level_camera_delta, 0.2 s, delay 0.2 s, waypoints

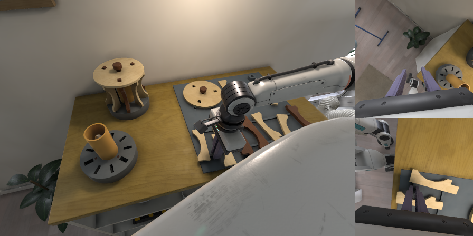R 133 506 265, 0 100 0, -24 0 97, 8. L -483 279 128, 0 100 0, 47 0 88, 50. Base. Head -32 50. Camera 528, 0 77 64, 100 0 0

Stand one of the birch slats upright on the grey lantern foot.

R457500494500504500492 L500501500 E501500
